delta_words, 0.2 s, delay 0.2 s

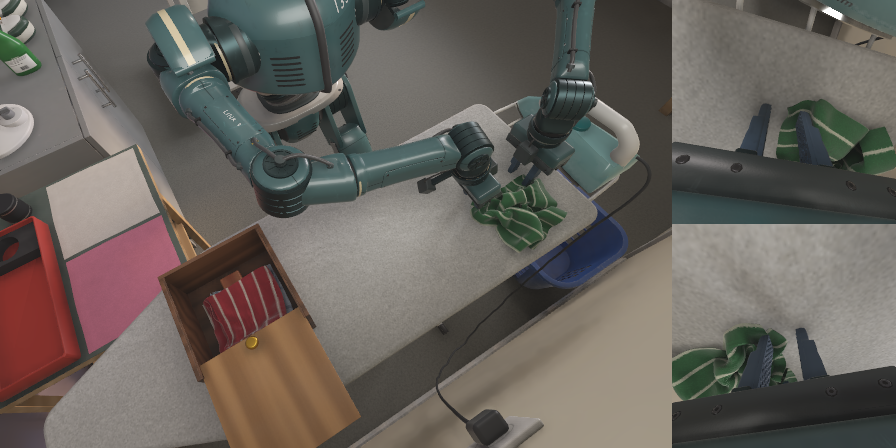R 250 678 393, 32 94 11, -44 5 90, 28. L 360 681 446, 2 100 -2, 53 -3 -85, 30. Base. Camera 813, -5 90 44, 100 6 0

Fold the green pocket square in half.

R right 4 down 4 near 7 tipnear 2 tipright 1 close 21 L right 5 down 4 near 7 tipaway 0 close 24 B500500500
